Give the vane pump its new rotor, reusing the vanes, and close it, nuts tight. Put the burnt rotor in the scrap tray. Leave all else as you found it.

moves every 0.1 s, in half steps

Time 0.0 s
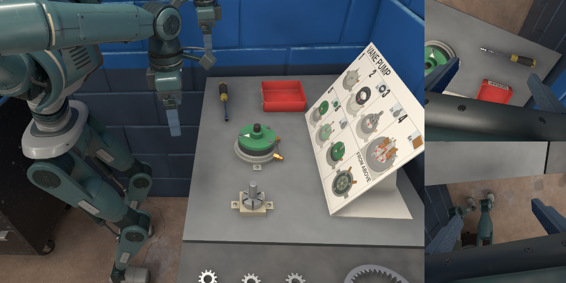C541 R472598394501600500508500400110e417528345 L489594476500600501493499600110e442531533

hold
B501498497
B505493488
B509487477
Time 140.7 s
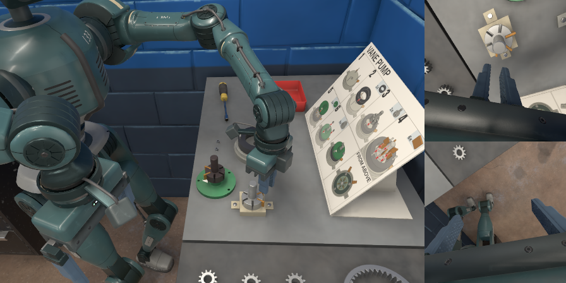C541 R453598315501600500463500407110e382527295 L521631370500600500569500573016e494563437

L448432527502572499500
L434462535500594500500e512466555
L425486538500606500500e510476556
L419496540500612500500e509484552
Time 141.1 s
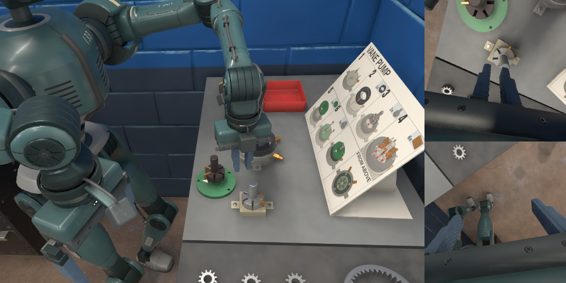C541 R453598316501600500463500407110e382528295 L507623377501600500600499509016e496555449

L419500540500614500500e508494544
L420502542500614500500e506500540
L423512541502608499500e505506532
L430528534502596499500e506512521
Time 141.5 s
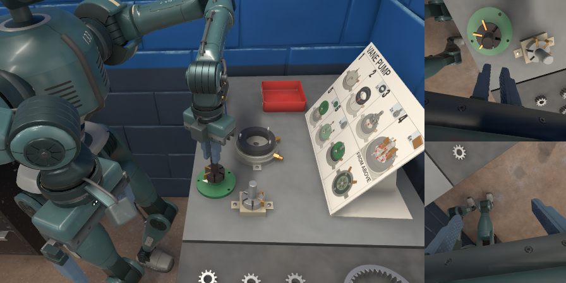C541 R453598316501600500463500407110e382528295 L489625386501600500573499432016e498554458

L444550527501580502500e506524511
L461570521501558502500
L480570514501534502500
L497554510500516500500
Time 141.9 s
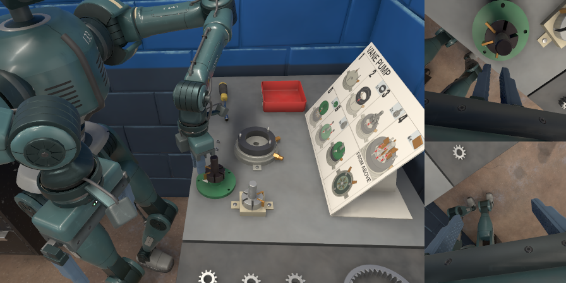C541 R453598315501600500463500407110e382528295 L482639390500600500542500409016e499561460

L504532505
L503514503
hold
hold
hold
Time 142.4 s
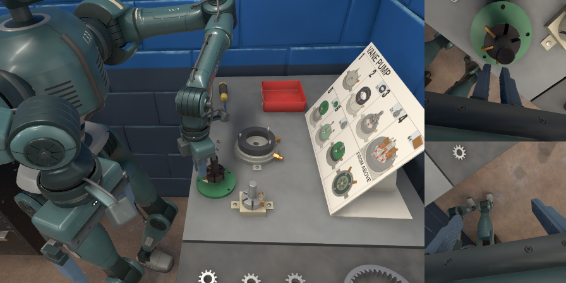C541 R453598315501600500463500407110e382528295 L483642391500600500542500409016e499563460

L500506500
L501512497
L501516497
L502516499
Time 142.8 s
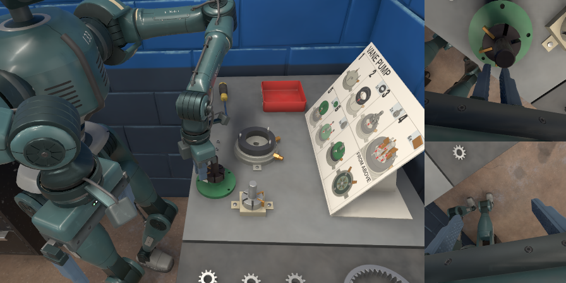C541 R453598315501600500463500407110e382528295 L483644390500600500542500409016e499565459

L503518501
L505520502
L503514501
hold
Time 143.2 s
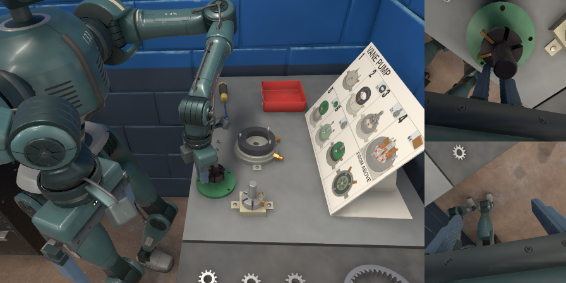C541 R453598315501600500463500407110e382528295 L484648391500600500542500409016e500567459

hold
L500498500500500500484
hold
hold
hold
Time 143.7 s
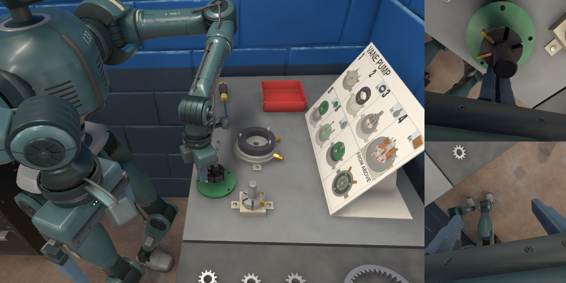C541 R453598315501600500463500407110e382528295 L483647391500600500542500409003e500567459

hold
hold
L492480496
L486456492500498500500e497472492
L494434489500494500500e496456499
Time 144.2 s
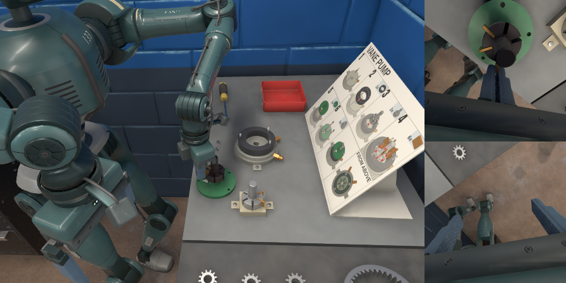C541 R453598316501600500463500407110e382527295 L482643390500600500542500409003e499564459

L508426486501488502500
L527446475501472502500
L548474461500456500500
L565492446500440500500
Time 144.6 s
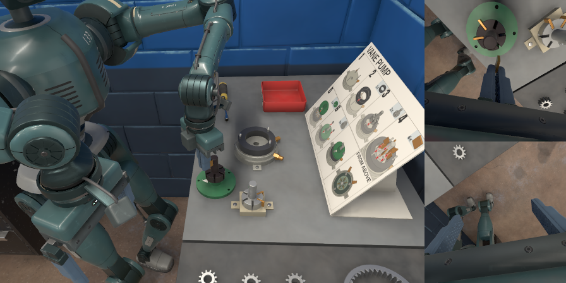C541 R453598316501600499463500407110e382528295 L488631384500600500560500420003e498558456

L577500436500430500500
L581504432500426500500e488512432
L580512432500426500500e483514430
L570532440500434500500
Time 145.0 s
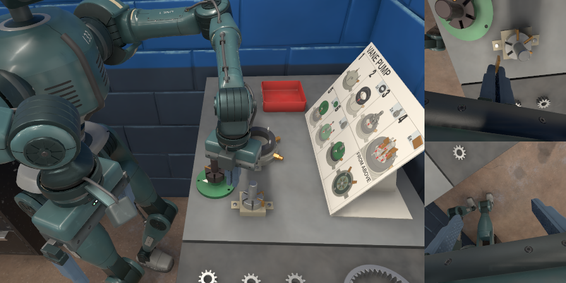C541 R453598315501600499463500407110e382527295 L505632370499600500593501464003e496562442

L557552453499448498500
L539554473499464498500
L523542487499480498500
L511522496499492498500
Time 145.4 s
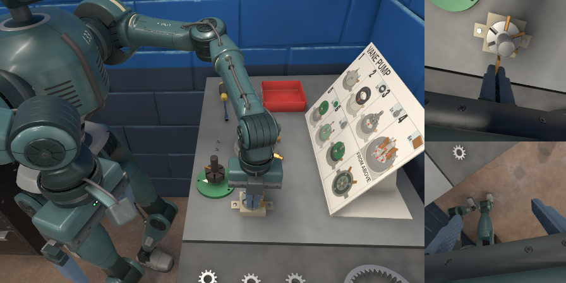C541 R453598315501600499463500407110e382527295 L514642363499600500600501492003e492570433

L502508499
hold
hold
L501504502
